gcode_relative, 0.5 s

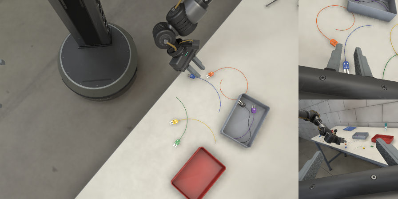R 449 -84 1195, 5 100 -7, 100 -5 0, 110. L 381 522 923, 46 64 -62, 81 -59 0, 26. Camera 665 311 1855, -20 1 -98, 9 100 -1

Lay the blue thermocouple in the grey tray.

T1 G91 G1 X0.0 Y0.1 Z0.0
T2 G91 G1 X-12.7 Y-14.5 Z-19.1 A0.5 B-0.8 C5.1 S25.7
